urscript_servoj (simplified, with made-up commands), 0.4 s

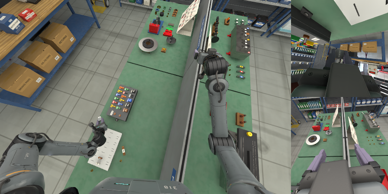R joints 25 20 -11 105 0 -70 21, 684 -314 511, 85 -19 -49, -16 -98 9, 94. L joints 32 51 -123 93 63 -61 -92, 322 387 97, 67 37 -65, -50 87 -1, 27. Torso joints 716. Base. Camera 216 3 973, 36 2 -93, 6 -100 0
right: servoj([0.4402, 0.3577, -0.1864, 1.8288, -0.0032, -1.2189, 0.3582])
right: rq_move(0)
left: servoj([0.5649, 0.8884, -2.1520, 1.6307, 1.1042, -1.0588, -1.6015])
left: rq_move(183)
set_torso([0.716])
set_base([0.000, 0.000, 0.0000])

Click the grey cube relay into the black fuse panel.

left: servoj([0.5527, 0.9497, -1.9397, 1.7529, 0.8882, -1.0181, -1.1926])
left: rq_move(254)
set_base([0.000, 0.000, 0.0001])
